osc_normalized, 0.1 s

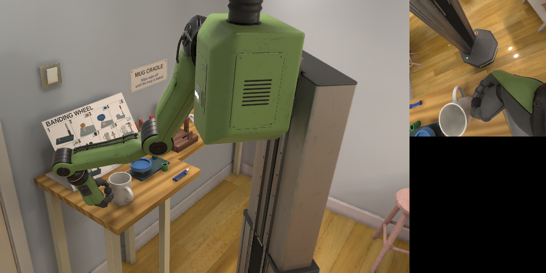R 335 -387 99, -45 -74 -51, -14 62 -78, 21, tips 15 28 124, 24 63 125, 6 64 125, -10 43 55. Base. Camera 323 710 892, -25 -85 -47, -97 25 5

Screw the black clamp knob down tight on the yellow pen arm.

[0.011, -0.008, 0.013, -0.051, -0.044, -0.083, 0.88, 0.000, 0.000, 0.000, 0.000, 0.000, 0.000, 0.000, 0.000, 0.000, 0.000, 0.000, 0.000, 0.000, 0.000, 0.000]
